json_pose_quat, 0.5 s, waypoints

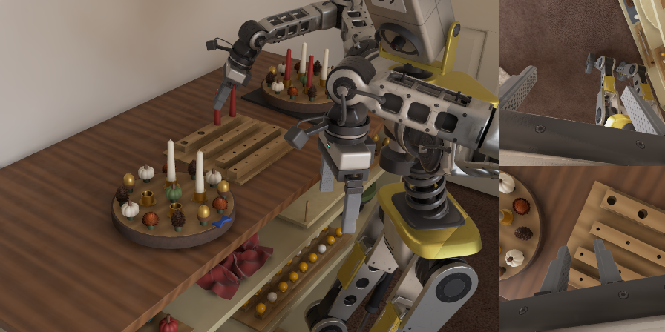R 376 -439 193, 42 -6 -91, -14 -99 0, 31. L 296 341 356, 0 0 -100, 0 -100 0, 110. Base. Camera 608 1184 914, -17 -86 -49, -98 18 3
{"right": {"position": [0.376, -0.439, 0.193], "rotation": [0.015, 0.974, -0.069, 0.216], "gripper": 0.031}, "left": {"position": [0.296, 0.341, 0.356], "rotation": [0.000, 1.000, 0.000, 0.000], "gripper": 0.110}, "base": [0.000, 0.000, 0.000]}

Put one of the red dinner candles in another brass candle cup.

{"right": {"position": [0.352, -0.605, 0.179], "rotation": [0.024, 0.969, -0.117, 0.215]}}
